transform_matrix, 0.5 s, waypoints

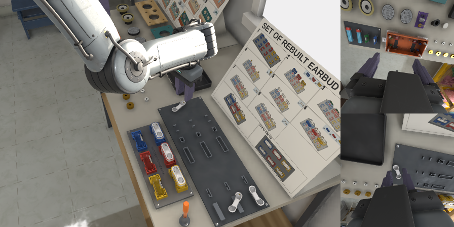R 391 -127 822, -1 0 -100, 36 -93 -1, 29. L 240 271 946, 0 0 -100, 0 -100 0, 94. Base. Camera 87 -785 1552, 24 61 -75, 93 -36 0
right matrix: 0.933 0.359 -0.007 0.391 0.359 -0.933 0.003 -0.127 -0.006 -0.005 -1.000 0.822; gripper: 0.029
left matrix: 1.000 0.000 0.001 0.240 0.000 -1.000 0.001 0.271 0.001 -0.001 -1.000 0.946; gripper: 0.094
base: 0.000 0.000 0.000

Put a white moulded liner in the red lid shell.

right matrix: 0.905 0.426 -0.006 0.398 0.426 -0.905 0.006 -0.118 -0.003 -0.008 -1.000 0.801
left matrix: 1.000 0.000 0.000 0.240 0.000 -1.000 0.000 0.270 0.000 0.000 -1.000 0.945
